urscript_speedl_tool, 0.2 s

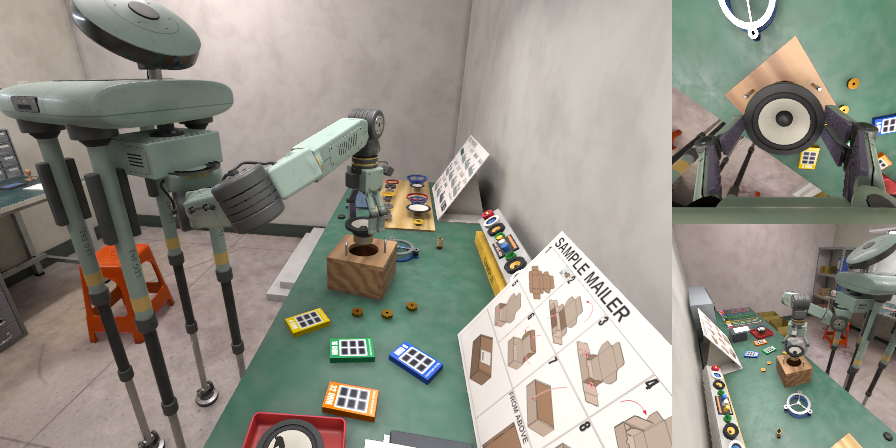R 66 353 832, 0 100 0, 52 0 -85, 95. Base. Camera 533, -1 40 92, 100 2 0

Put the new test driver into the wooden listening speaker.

speedl(in_tool([0.002, 0.000, 0.119, 0.00, 0.00, 0.00]), a=5)
rq_move(70)
set_base([0.000, 0.000, 0.00])
